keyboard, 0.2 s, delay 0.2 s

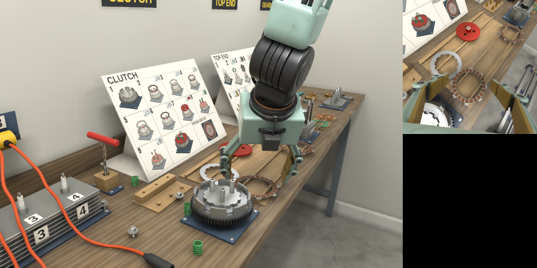R 147 385 712, 2 89 45, 100 -1 -2, 131. Camera 1250, 1 36 93, 100 -2 0

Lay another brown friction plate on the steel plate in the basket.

> f4
